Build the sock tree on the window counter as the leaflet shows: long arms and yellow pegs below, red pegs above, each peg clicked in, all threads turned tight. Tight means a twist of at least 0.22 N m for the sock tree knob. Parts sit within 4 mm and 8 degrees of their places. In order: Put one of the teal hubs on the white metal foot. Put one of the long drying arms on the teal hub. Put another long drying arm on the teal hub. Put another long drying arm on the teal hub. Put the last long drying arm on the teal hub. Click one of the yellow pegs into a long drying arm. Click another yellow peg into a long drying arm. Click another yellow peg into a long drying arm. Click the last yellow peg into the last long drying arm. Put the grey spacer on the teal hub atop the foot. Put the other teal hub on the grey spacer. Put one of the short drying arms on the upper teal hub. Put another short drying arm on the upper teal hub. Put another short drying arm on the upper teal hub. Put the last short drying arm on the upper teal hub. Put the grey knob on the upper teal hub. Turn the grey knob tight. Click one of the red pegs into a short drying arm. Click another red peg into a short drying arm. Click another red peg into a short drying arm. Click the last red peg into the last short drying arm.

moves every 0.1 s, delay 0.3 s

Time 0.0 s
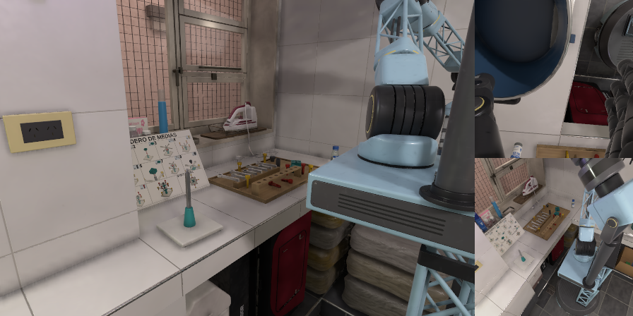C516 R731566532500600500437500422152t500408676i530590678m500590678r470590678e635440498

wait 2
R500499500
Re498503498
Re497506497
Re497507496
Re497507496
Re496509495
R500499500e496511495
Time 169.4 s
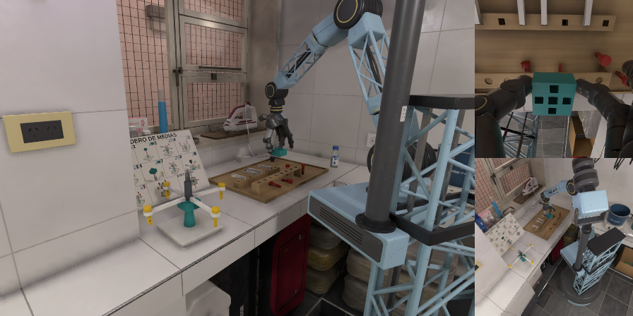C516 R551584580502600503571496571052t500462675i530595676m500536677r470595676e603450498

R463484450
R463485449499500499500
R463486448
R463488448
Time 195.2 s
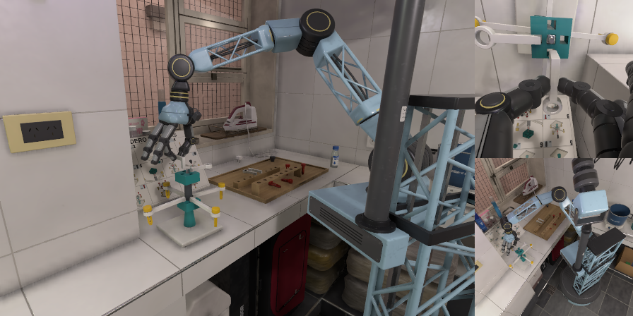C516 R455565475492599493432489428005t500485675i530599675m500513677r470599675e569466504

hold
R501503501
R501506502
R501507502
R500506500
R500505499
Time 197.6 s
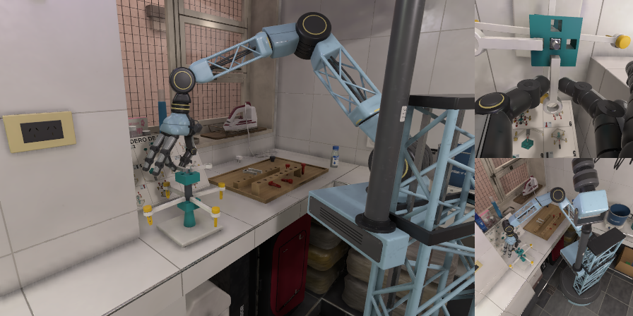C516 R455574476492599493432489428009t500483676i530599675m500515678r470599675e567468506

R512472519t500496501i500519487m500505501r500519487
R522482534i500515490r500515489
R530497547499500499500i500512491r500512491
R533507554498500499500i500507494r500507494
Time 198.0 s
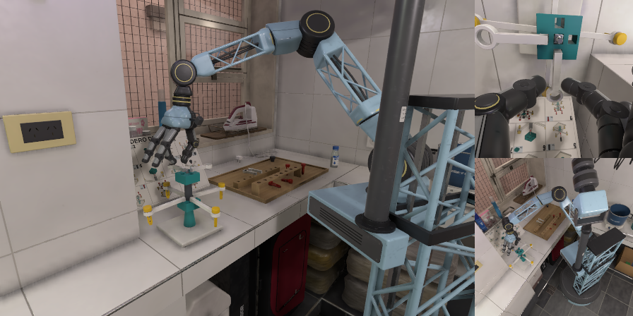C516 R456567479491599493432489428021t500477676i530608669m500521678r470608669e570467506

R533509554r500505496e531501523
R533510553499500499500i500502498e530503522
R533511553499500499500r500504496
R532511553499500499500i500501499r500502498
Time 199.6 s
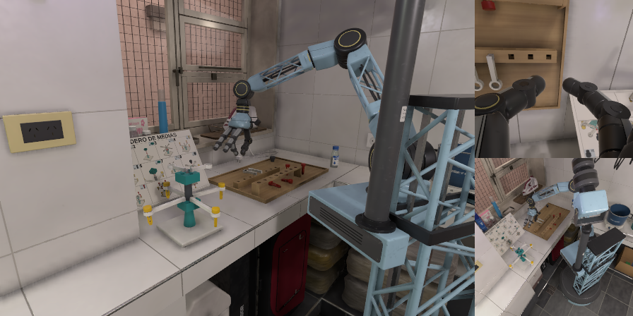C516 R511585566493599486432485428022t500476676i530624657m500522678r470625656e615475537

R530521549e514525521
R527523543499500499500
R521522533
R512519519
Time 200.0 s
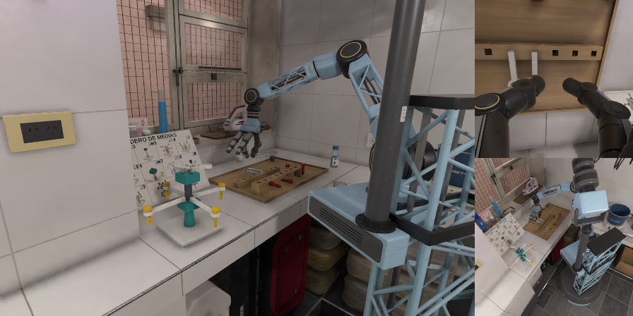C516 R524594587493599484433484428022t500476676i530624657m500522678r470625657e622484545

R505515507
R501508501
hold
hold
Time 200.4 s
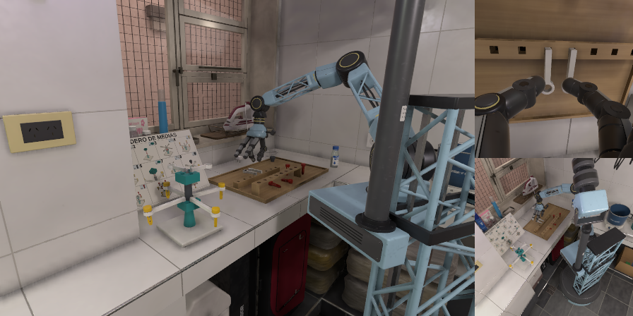C516 R532603599494598483433483428022t500476676i530624657m500522678r470625657e626493552

hold
hold
R499507499501500500500
R499515499
R500523499502500500500
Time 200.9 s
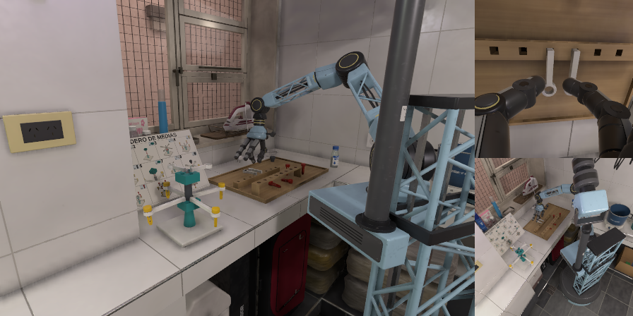C516 R532604599494598484432484428022t500476676i530624657m500522678r470625657e626494552

R501527500t500503500m500498500
R501523499t500506500m500495500
R500515500501500501500m500495500
R500507500t500506500m500495500
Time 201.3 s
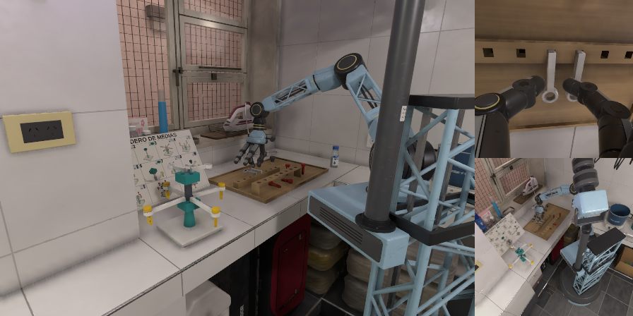C516 R531611599494599486432486428022t500476676i530624657m500522678r470625657e625495553

Rt500506500m500495500
Rt500506500m500495500
Rt500501500m500498500
Rt500506497i500498502m500490496r500497502
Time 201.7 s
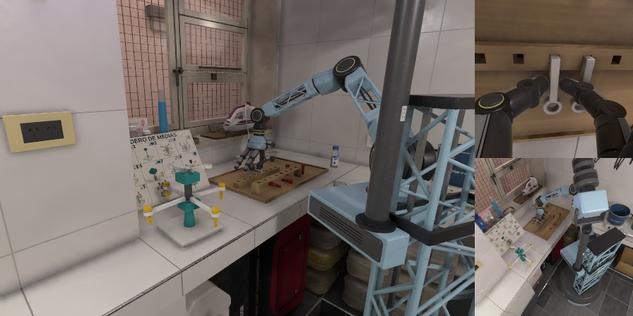C516 R531617599493599487433486428011t500482676i530624657m500517678r470625657e624498555

R500499500t500512494i500493506m500481491r500493506
R500493500t500517492m500474487r500493506
R499484500i500492506r500492506
R499473500t500517493i500492506m500475488r500492506e503490494
R499465501i500492506r500492506e504488492
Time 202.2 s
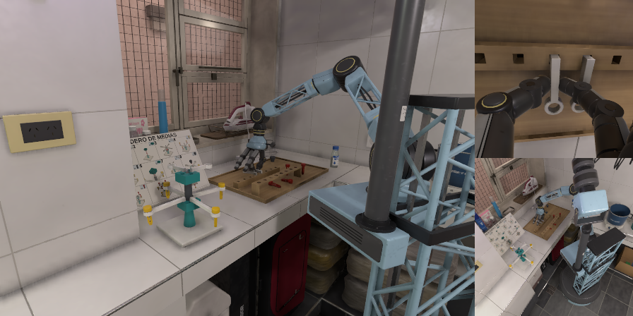C516 R531617599493599487433486428006t500485676i530623659m500514678r470622659e624498555

R500469501i500492505r500492505
R500478500i500492505r500492505
R500489499i500492505r500492505
Ri500492505r500492505
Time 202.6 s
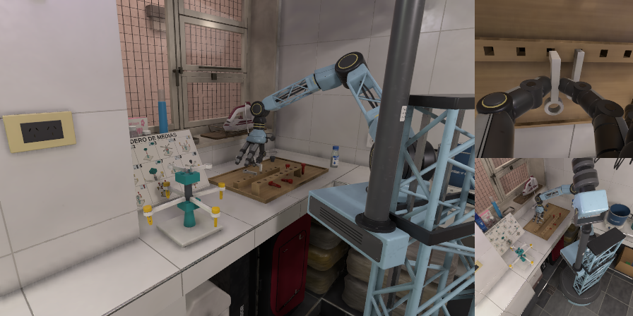C516 R531607599493599487433486427005t500486676i530613666m500514678r470613666e626493552

Ri500492505r500492505
hold
R499499500
R499494498
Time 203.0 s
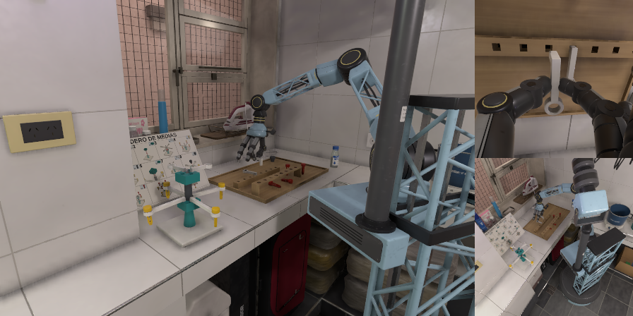C516 R531601599493599487433486428005t500486676i530603672m500514678r470603672e626491550

R497488494500499500500i500500499
R491484483500495500500
R484483470501490500500
R477481458501487500500i500497501
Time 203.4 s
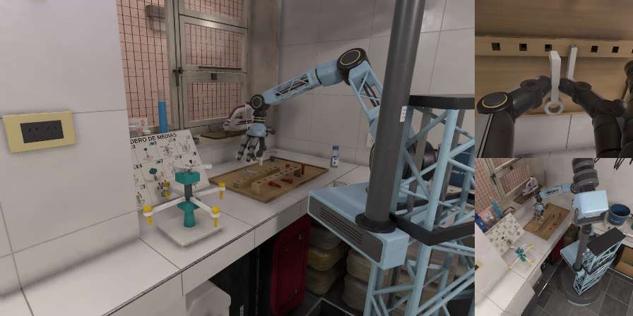C516 R531600599493599487433486428005t500486676i530598676m500514678r470598676e626490550

R474477450501485500500e491483487
R473476448501484500500e490484487
R472476448501483501500e488485487
R471476447500483501500e485487487
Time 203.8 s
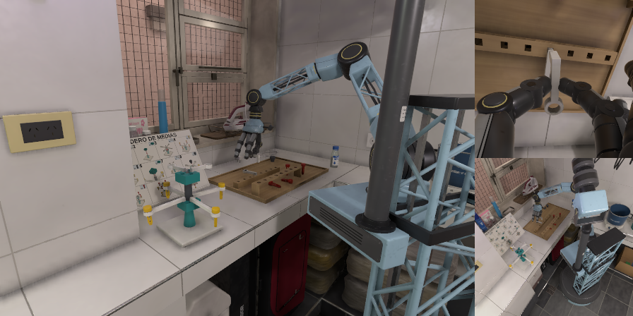C516 R524592587495599487442486419005t500486676i530597675m500514678r470598676e624484546

R471476447500484500500e484488488
R472478447500484500500e482490489
R471478446500483500500e481492489
R471479446500483500500e479494490
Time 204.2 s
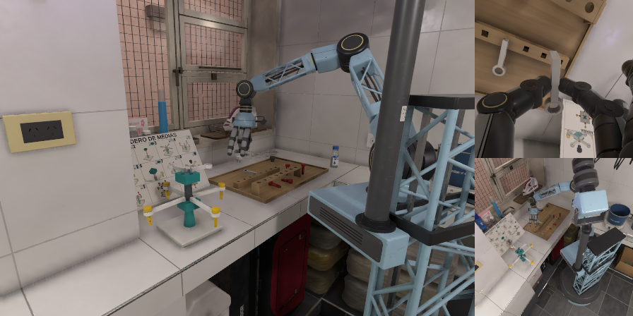C516 R513582565497599488464488407005t500486676i530595676m500514678r470598676e619477539

R471480446500483500500
R471482446500483500500
R471483445499483500500
R471484445499483501500
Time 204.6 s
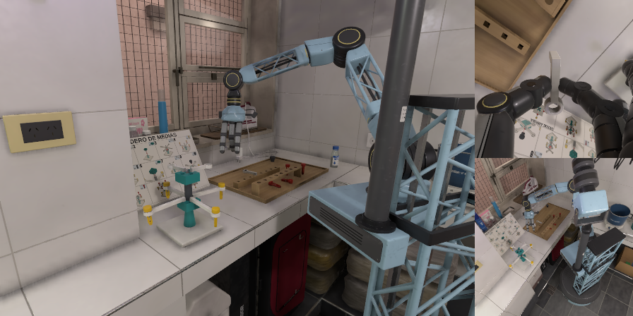C516 R500573542500599489488489401005t500486676i530595676m500514678r470598676e610473534

R471485445500483501500
R470485445500483500500e466505492
R470487444499483500500
R470489445499483500500
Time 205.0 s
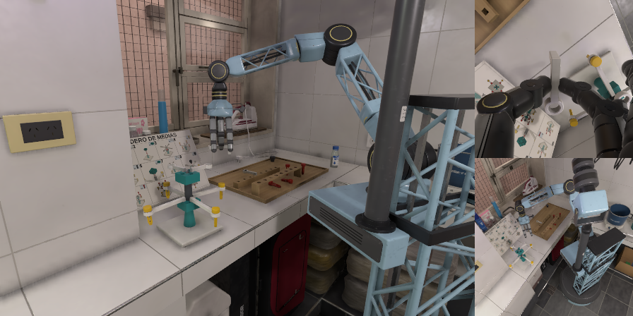C516 R488565518503599489514489402005t500486676i530595676m500514678r470598676e598472530

R471488444499483500500
R470489443499483500500
R470490444499483501500
R471491444499483501500e457513481
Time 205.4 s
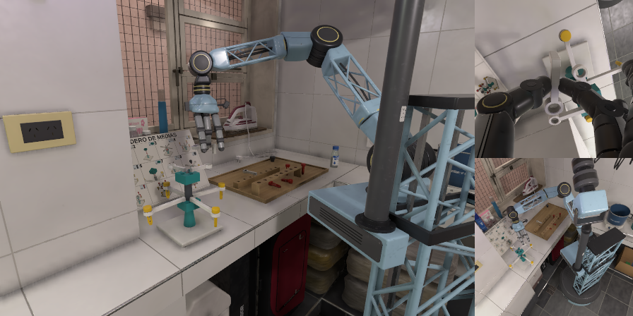C516 R475560494505599490538489408005t500486676i530595676m500514678r470598676e583474525

R473495447499483500500e457516481
R478511460499487500500e465516486
R486525474500492501500e476515493
R495526488500496501500
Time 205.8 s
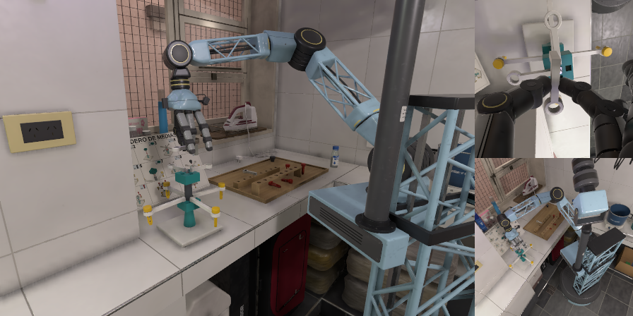C516 R462555470508599491561488421005t500486676i530595676m500514678r470598676e564479517

R499519496
R500509500
hold
hold
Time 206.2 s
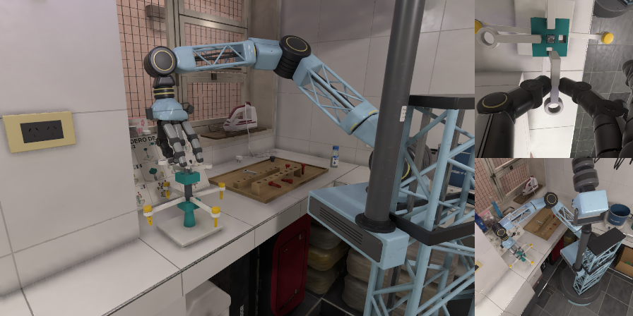C516 R455563457509599492571487431005t500486676i530595676m500514678r470598676e552485513

hold
R501502501
R500505502499500501500
R500506502
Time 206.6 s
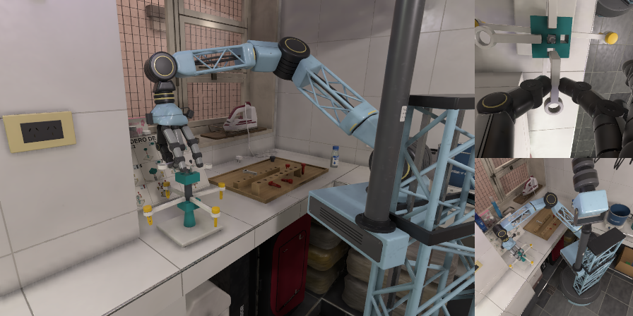C516 R455565457509599492571488431005t500486676i530595676m500514678r470598676e552486513

R501506501
R500505500
R500506500
R500509500
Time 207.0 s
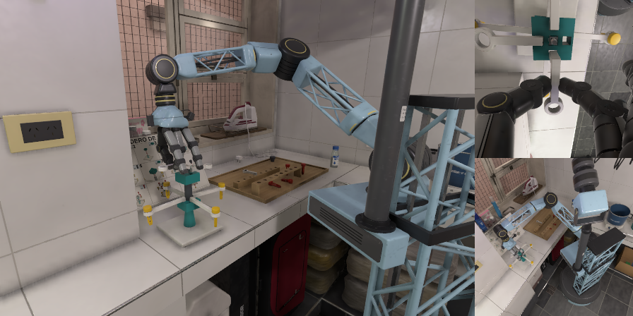C516 R455567458508599491571488431005t500486676i530595676m500514678r470598676e552486514

R501511500
R501511500
R500509500
R500506500
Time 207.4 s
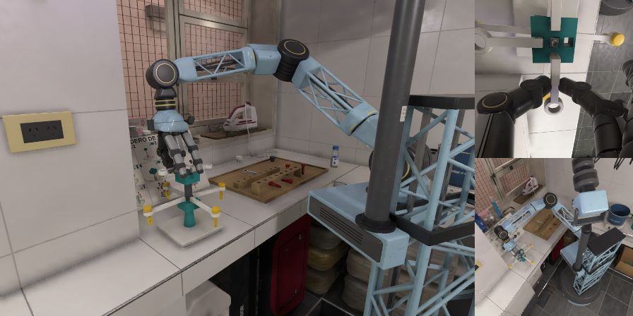C516 R455571458508599491571488431005t500486676i530595676m500514678r470598676e552487515

hold
hold
hold
R500499500t500512494m500480491
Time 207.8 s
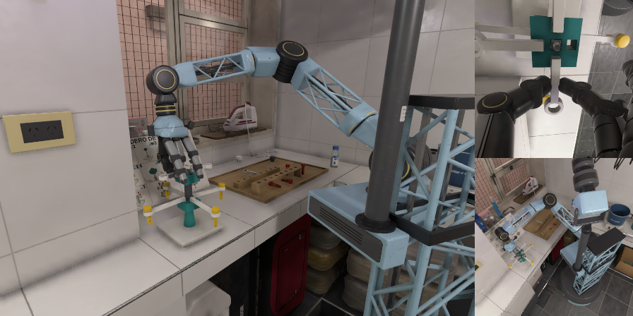C516 R455574458508599491571488431005t500486676i530595676m500514678r470598676e551488515

R500498500t500504498m500493497
Rt500499500m500501500
hold
Rt500499500
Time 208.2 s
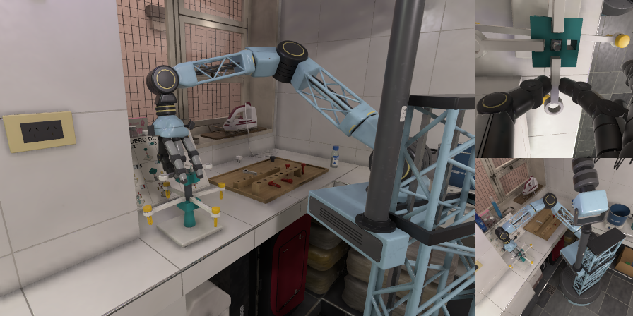C516 R455574458508599491571488431005t500486676i530595676m500514678r470598676e551488515

R501498500m500500499
R501493500t500497500m500502500
R501485501t500492500i500510495m500507500r500509495
R502473504500501500500t500491500i500519489m500507500r500515491
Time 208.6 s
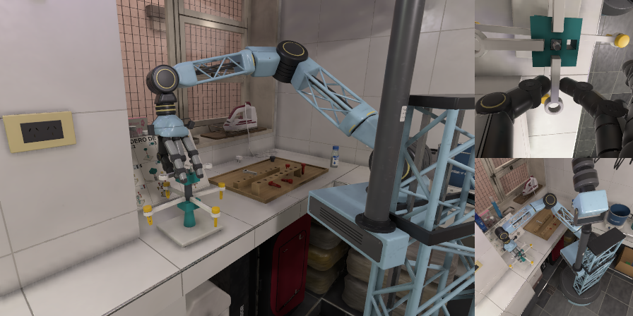C516 R455574458508599491571488431009t500484676i530595676m500516678r470598676e551488515

R506464510500503499500t500494500i500520488m500504500r500519487e512488499
R514466526501509499500t500498500i500519487r500517487e523485506
R521475542501514499500i500513491m500499500r500513490
R527491551501516499500i500508494
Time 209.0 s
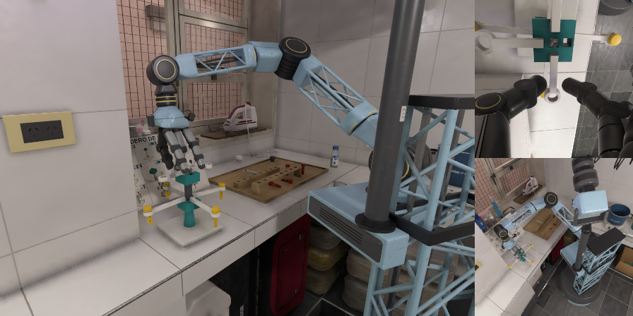C516 R456565459508599491571488430022t500477676i530607670m500522678r470608670e553486514

R528504554501517499500i500504496r500504497
R528511555501518499500r500501499
R528511556502519499500i500502498
R529512555502519498500e535494514
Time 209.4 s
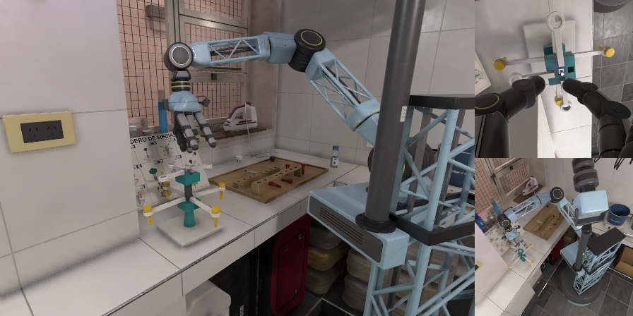C516 R465557477507599491555488417023t500476676i530623659m500522678r470624658e567478519

R528513554501518498500r500502498
R528514555501518499500
R529514555501518499500
R529516553501517499500r500503497
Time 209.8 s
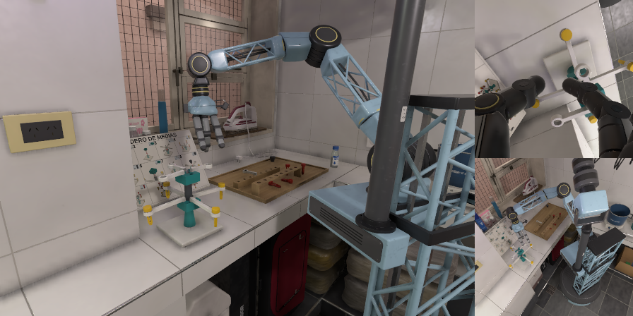C516 R477563500506599491529489405022t500476676i530625656m500522678r470622659e583474525

R527518554501517499500
R527519554501518499500e524502510
R528519553502518499500e522504511
R527521553502517499500
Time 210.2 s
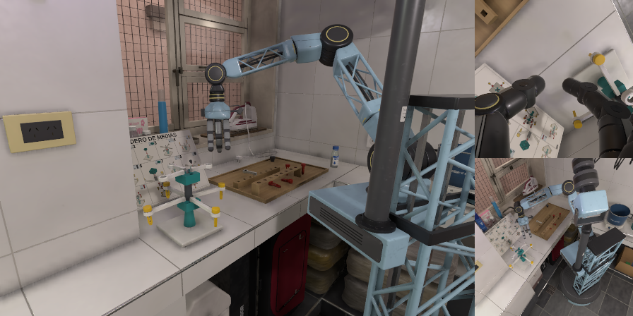C516 R489569524504599490503490401022t500476676i530625657m500522678r470622659e596473530

R527522552501517499500
R527523551501517499500
R527524551501517500500
R526524551501517500500
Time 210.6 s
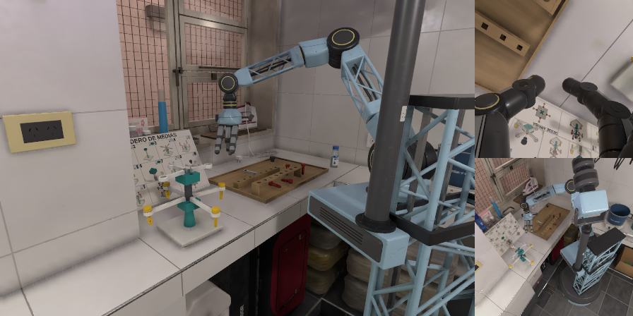C516 R501578547503600491477492403022t500476676i530625657m500522678r470622659e606474535

R526524551501517499500
R526524551501516499500e511515514
R525524549501516499500e511517515
R522524542501514499500
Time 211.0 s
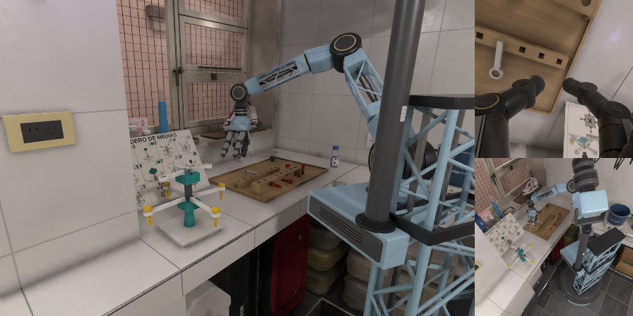C516 R512588569501600490453492412022t500476676i530625657m500522678r470622659e612478540

R516523532501510500500
R509520517501506500500
R504515506
R500508500
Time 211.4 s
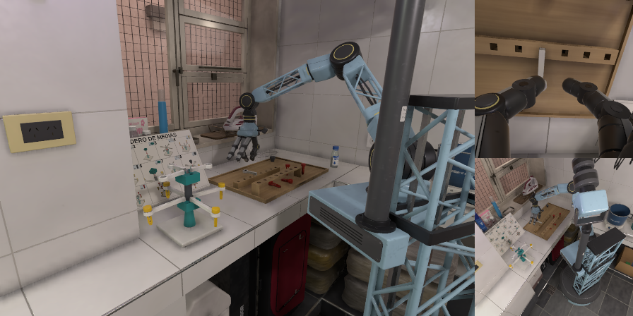C516 R522599588501599490434493425022t500476676i530625657m500522678r470622659e616486546

hold
hold
hold
R500507499
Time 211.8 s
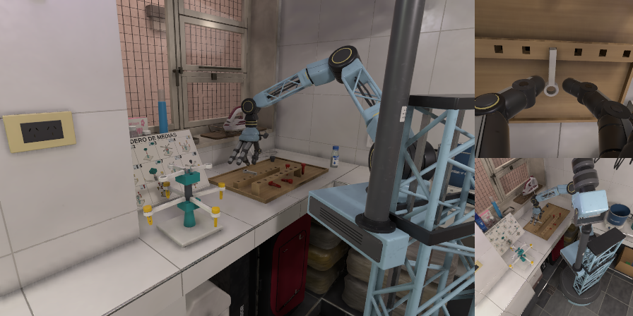C516 R524604591500600490432493427022t500476676i530625657m500522678r470622659e616489548

R500515499501499501500
R500522500
R501525500t500502500m500499500r500503498
R500522500500500501500t500506500m500496500
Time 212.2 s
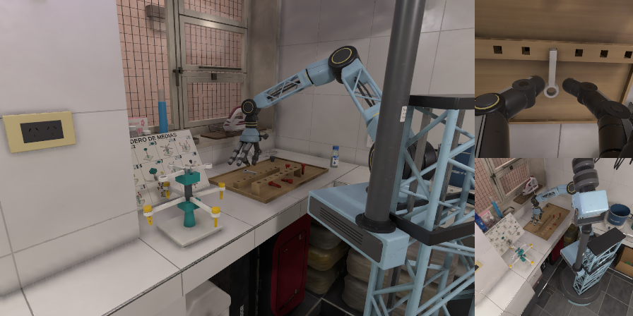C516 R524606591500600491432494427022t500476676i530625657m500522678r470622659e616489549

R500515500
R501507500t500506500m500496500
Rt500506500m500496500
Rt500506500m500496500
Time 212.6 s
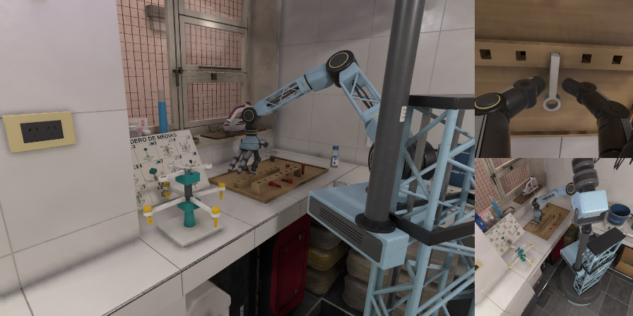C516 R524616591499600491433493426018t500479676i530625657m500520678r470624658e615493551

Rt500506500m500496500
Rt500503499m500496499
R500498500t500508496i500495505m500486494r500495504
R500492500t500514493i500493506m500477489r500493506
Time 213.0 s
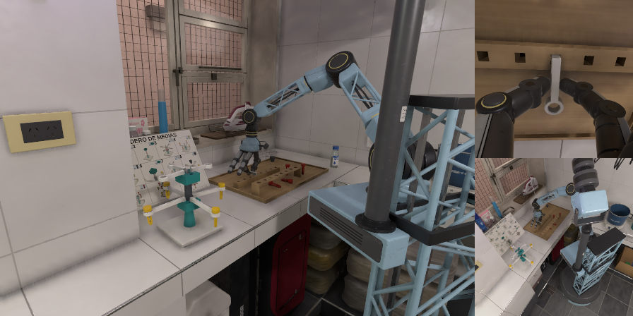C516 R524617591499600491433493426009t500485676i530625657m500516678r470624657e615494552

R500484500t500516492i500493506m500474487r500493506
R499473500t500516492i500492506m500474488r500492506e505490494
R499466501i500492506r500492506e506487492
R500469501i500492506r500492506e504488492
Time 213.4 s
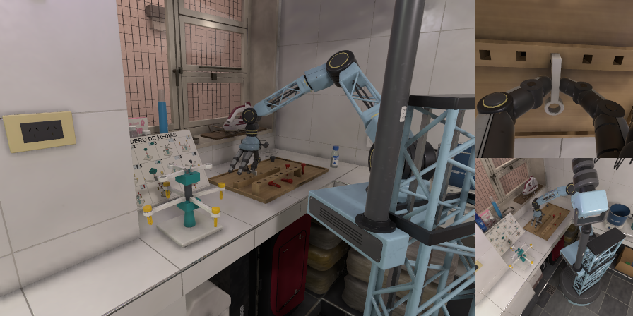C516 R524615591499600492433493426005t500486676i530620661m500515677r470620661e615493551

R500479499i500492505r500492505e503492494
R500490500i500492505r500492505
Ri500492505r500492505
Ri500492505r500492505
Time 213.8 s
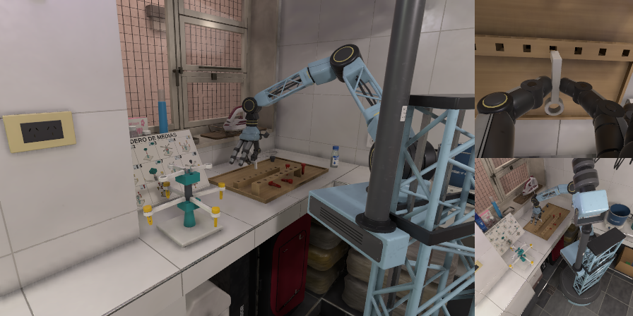C516 R524602591499600492433493426005t500487675i530611668m500515677r470611668e617488548

Ri500493504r500492504
R500499500
R499494498500501500500
R498489496501503500500r500497501
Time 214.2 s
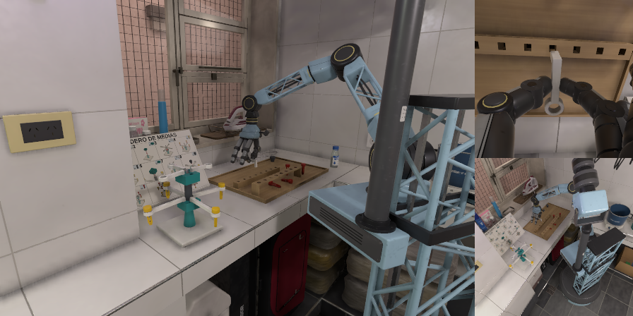C516 R524601591499600492433493426005t500487675i530602674m500515677r470601674e618487547

R495486487501508499500
R492485477500515498500
R488482466501522498500
R485480458501528498500
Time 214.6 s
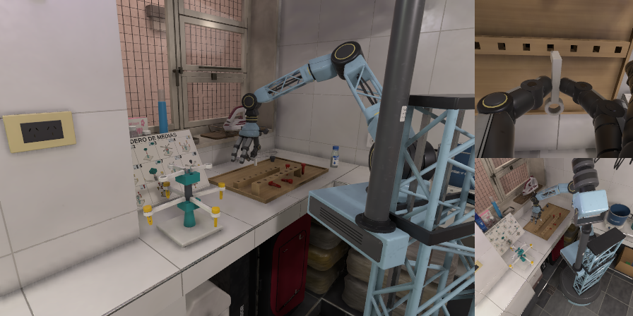C516 R523598590499600492430494429005t500487675i530599675m500515677r470596676e618485546

R483477453501531497500
R482477452501532497500
R482477452501533498500e484471462
R483476451501533498500e485474462
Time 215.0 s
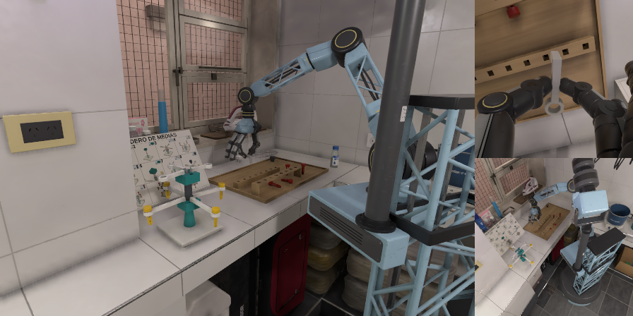C516 R518590575500600494409497458005t500487675i530599675m500515677r470595676e613474536

R483477451501533498500e485476461
R481478451502533498500e485478461
R481479451502533498500
R482480451501532499500
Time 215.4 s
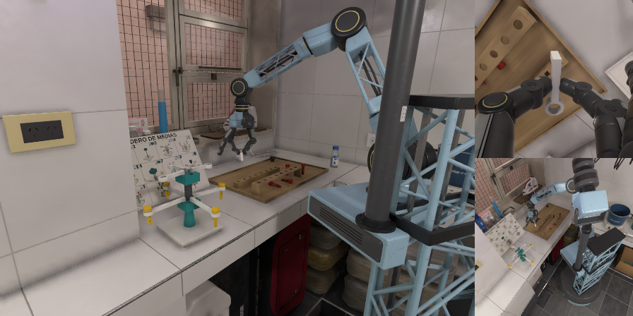C516 R510580554501600496400501506005t500487675i530599675m500515677r470595676e605461519

R482481451501532499500
R483482451502533499500
R482484451502533499500
R482484451502533499500
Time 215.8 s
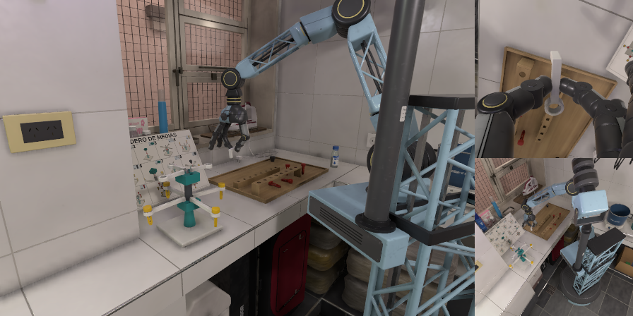C516 R502571533502600499415502552005t500487675i530599675m500515677r470595676e599452501

R482485452502532500500
R482487452502532500500
R483488452502532500500
R483489453502532500500
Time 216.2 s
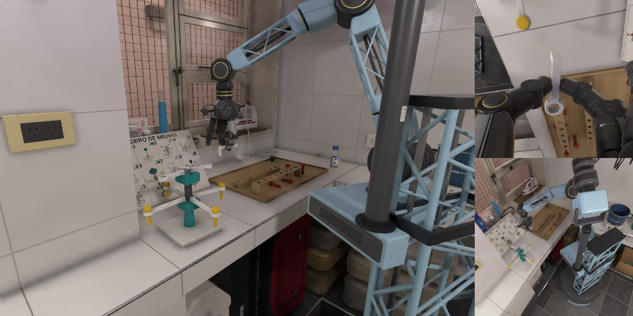C516 R494564512504600501450501587005t500487675i530599675m500515677r470595676e594447487

R483490453503531501500
R483490453503531501500
R483490454503531501500e488501487
R482491454502531501500
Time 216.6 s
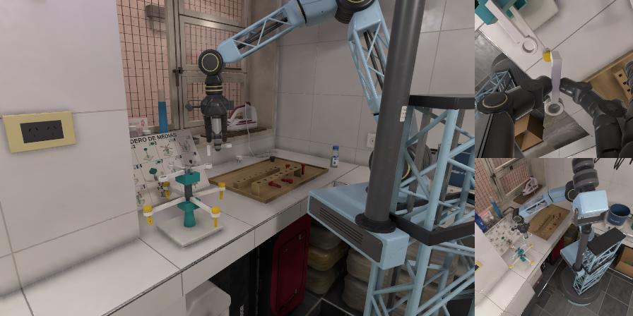C516 R487559491504600503496497600005t500487675i530599675m500515677r470595676e590446477

R483493454502531501500
R483495455503530501500
R487507464503524501500
R492523477501516501500
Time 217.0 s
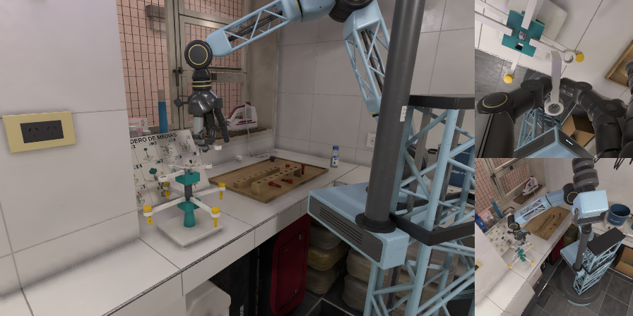C516 R479555472505600505541493591005t500487675i530599675m500515677r470595676e585446470

R496527490500508501500
R499521496500503501500
R500511498
hold
